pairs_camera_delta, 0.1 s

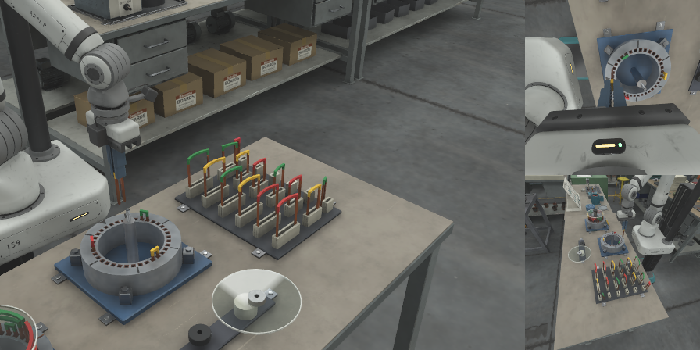R -291 -9 1180, -3 84 55, 74 39 -55, 4. Camera 1675, 3 -84 -54

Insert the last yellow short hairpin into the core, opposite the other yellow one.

position x=-23 y=+25 z=-11 rotation rx=-0.4 ry=-1.0 rz=-0.2 grip=-4
